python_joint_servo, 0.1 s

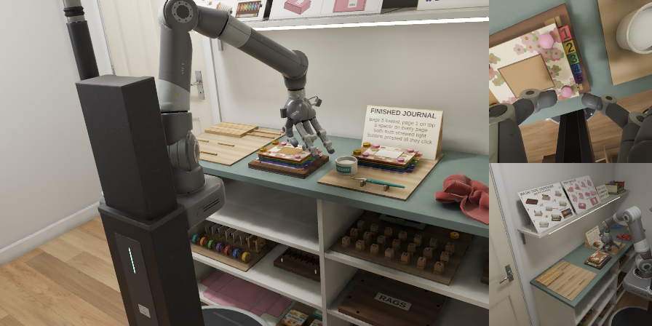R joints -30 16 -59 118 -1 64 58, 468 -170 915, 1 -1 -100, -39 -92 0, 34, tips 0 -31 160, 30 125 157, 0 26 160, -30 125 157. Torso joints 633. Base. Camera -722 -909 1435, 71 60 -37, 61 -79 -11
arm.servo_j([-0.526, 0.275, -1.027, 2.053, -0.016, 1.111, 1.016])
arm.gripper.move(0.034)
arm.move_thumb(0.000, -0.031, 0.160)
arm.move_index(0.030, 0.125, 0.157)
arm.move_middle(0.000, 0.026, 0.160)
arm.move_ring(-0.030, 0.125, 0.157)
torso.move(0.633)
base.move(0.000, 0.000, 0.000)

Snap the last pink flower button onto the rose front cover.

arm.servo_j([-0.596, 0.329, -1.005, 2.004, 0.021, 1.094, 1.146])
arm.gripper.move(0.033)
arm.move_thumb(0.000, -0.029, 0.158)
arm.move_index(0.030, 0.124, 0.157)
arm.move_ring(-0.030, 0.126, 0.156)
